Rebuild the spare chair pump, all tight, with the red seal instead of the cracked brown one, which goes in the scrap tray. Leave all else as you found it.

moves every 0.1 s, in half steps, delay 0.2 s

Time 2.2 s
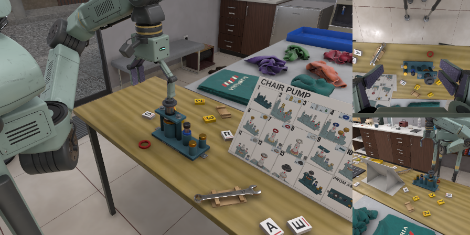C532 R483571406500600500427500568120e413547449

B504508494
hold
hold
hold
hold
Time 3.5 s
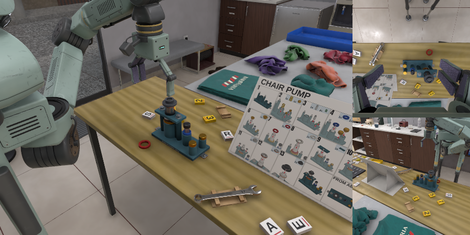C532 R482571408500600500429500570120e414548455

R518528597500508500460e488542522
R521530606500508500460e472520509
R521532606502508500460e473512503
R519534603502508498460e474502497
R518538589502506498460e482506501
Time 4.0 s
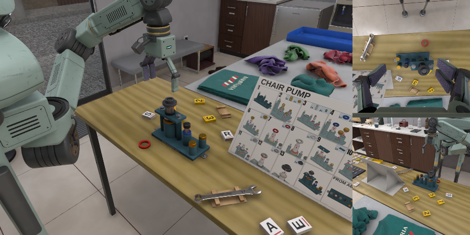C532 R487577430500600499433501574108e411556459

R514538568502504498460
R507534538502504498467
R503528515
R502516502
hold
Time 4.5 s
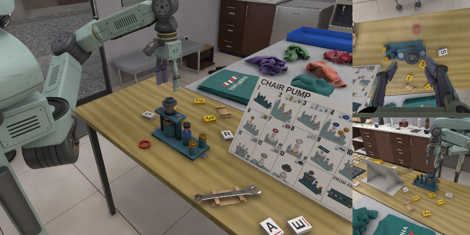C532 R491587450500600499437501578062e408560461

R500500500500500500500
hold
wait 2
R500508500
R498520500
R498538500
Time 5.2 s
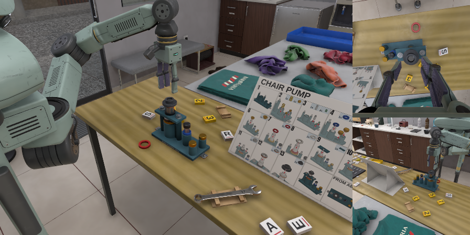C532 R491589450500600500438500578048e407561461

R498548500
R500544500
R500532498
R500520500
R500514500
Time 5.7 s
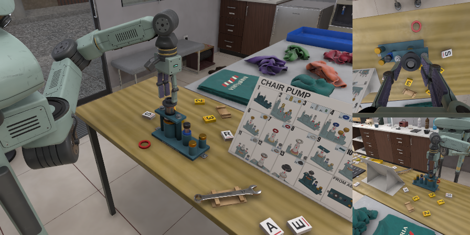C532 R491599450500600500438500578048e406566463

R500506500
hold
R500504500500500502475
hold
hold
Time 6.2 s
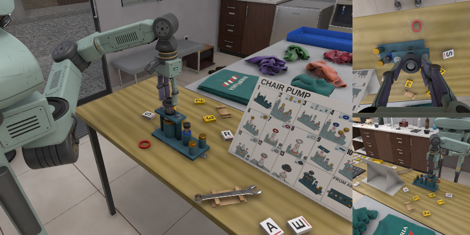C532 R490601450500600500438500578048e405568463

hold
hold
R500506500500500500500
hold
hold
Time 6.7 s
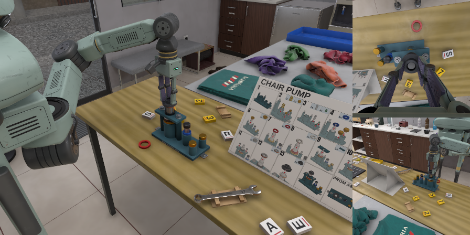C532 R491601450500600500438500578032e406568463

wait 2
R500500502
R500494502
R498486500
R498478500
R500474500
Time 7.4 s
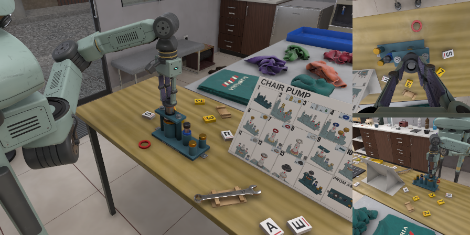C532 R491601450500600499438500578032e406568463

R500478500
R500484500
R500486500
hold
hold
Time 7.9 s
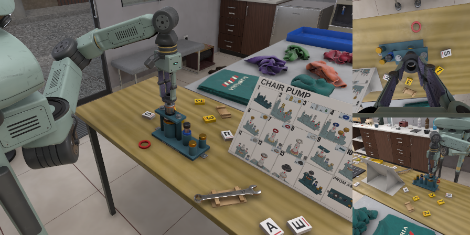C532 R490596450500600500438500578032e406566463

R500502500
hold
R498500500
R487500506e483494495
R473498513500498500500e464482487
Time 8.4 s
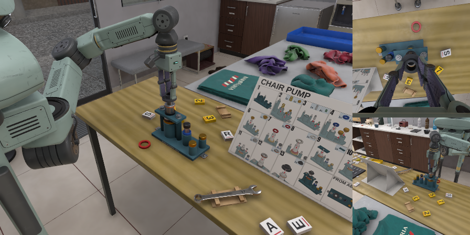C532 R491596450500600500438500578032e406565462

R455498522500494500500e443474479
R444502528500494500500e436490482
R446510527500494500500
R455518522500494500500
R448530527500494500500
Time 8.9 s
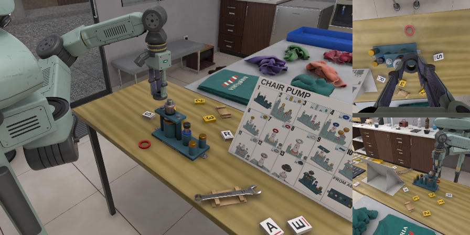C532 R480597455500600500435500576032e396562459

R433542534500492500500e429518478
R417550541500490502500e413506463
R413550543500488502500e414516461
R410552544500488500500e418532462
R412552547500490500500
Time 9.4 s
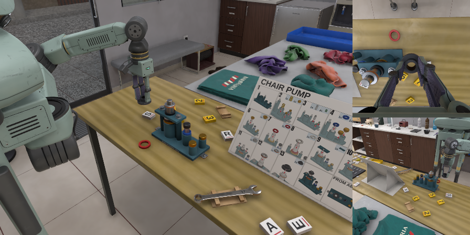C532 R463607464500600500429500571032e379567454

R410554544502490502500
R413556543502488502500
R422562538500488500500
R435564533500490500500
R459562521
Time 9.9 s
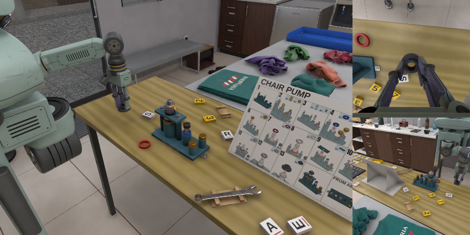C532 R440622475500600500422500563032e359578444

R482556511502496502500
R495548503
R498538500
R500524500
R500514500
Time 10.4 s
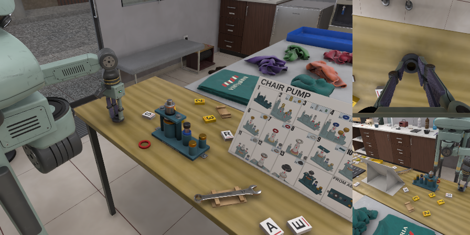C532 R432637479500600500420500560032e352587440

R502510500
hold
hold
R500506500500500500514
R500504500
R502502500
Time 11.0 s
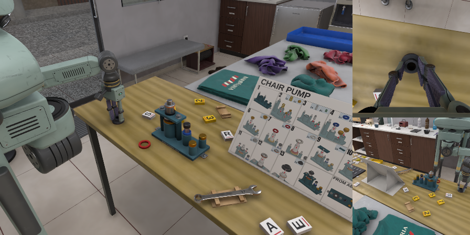C532 R432638479500600500420500560032e352589440

hold
hold
hold
R500488498
R500474498
R504458499500502500500
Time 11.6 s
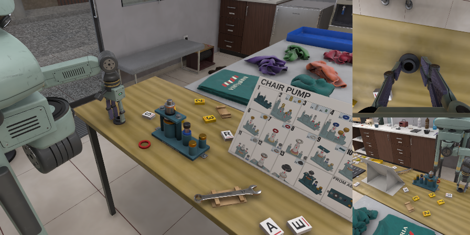C532 R432639479500600500420500560046e352589440

R511448494500504500500
R534436484500506500500
R554430473500508500500
R572430465500510500500
R581438460500512500506
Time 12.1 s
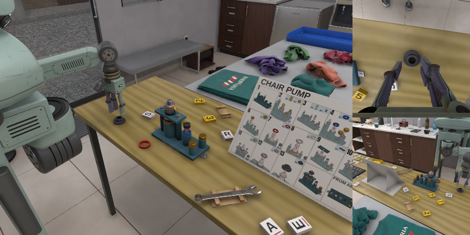C532 R435627478500600500421500562046e354583441

R585442457498512500500
R590444454498512500500e573452536
R590448454500510500500e576450530
R588450455500510498500e578456527
R590450454498512498500e583458524
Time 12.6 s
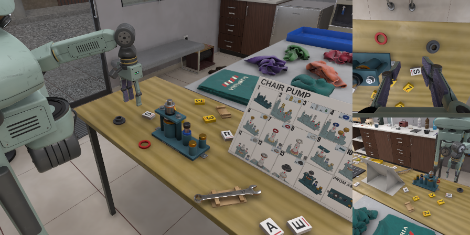C532 R457610467499600500428500569052e371570451

R590450456498512500500
R587456457500510500500
R579466460500510498500
R561490469500508498500
R541514479500506498500
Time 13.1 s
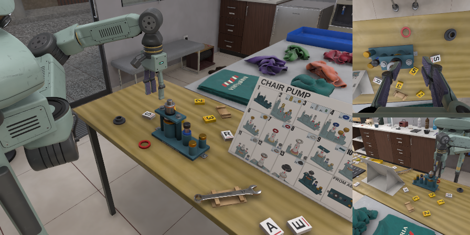C532 R478598456499600500435499576052e393558457

R522536490
R509548496
R500542500
R500528500
R500512500
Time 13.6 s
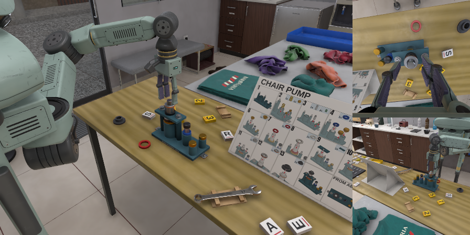C532 R490600450500600500439500579052e403559459

hold
hold
R498500500500500500477
hold
R500500500
hold
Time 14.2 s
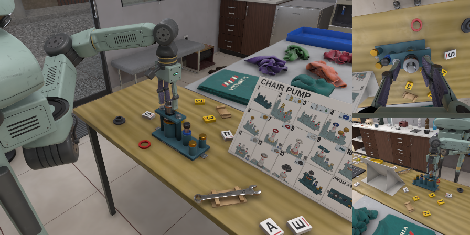C532 R490605450500600500439500579052e402561460

hold
hold
hold
hold
hold
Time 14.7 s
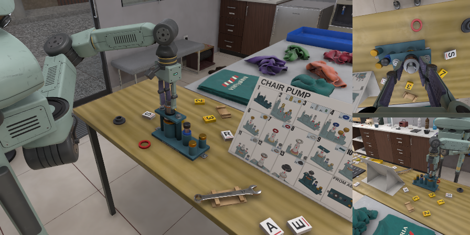C532 R490605450500600500439500579037e402561460

hold
hold
R500500500500500500490
hold
hold
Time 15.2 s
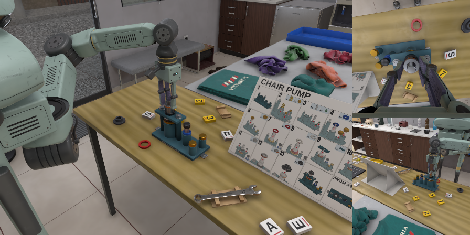C532 R490605450500600500439500579036e402561460

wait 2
R500488500e501488494
R500474500
R500458500
R503452496500502500500
R511460484500504500500
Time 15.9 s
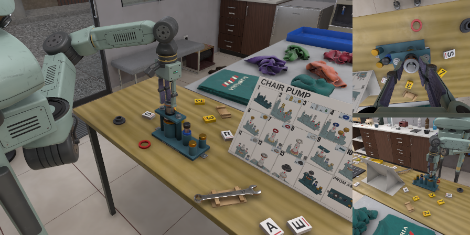C532 R490604450500600500439500579036e402559459

R522482468500506502500
R536510448500506502500
R547534432500508500500
R551548424500508498500e564528518
R553554422498510498500e574534518
